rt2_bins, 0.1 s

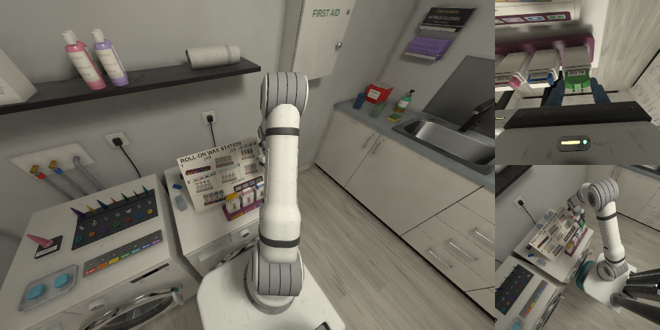R 425 -257 157, -39 -2 -92, 3 -100 1, 49. Base. Camera -4 113 787, 62 -32 -71, -46 -89 0

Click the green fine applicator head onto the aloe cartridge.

0 128 128 128 128 128 129 106 128 128 128
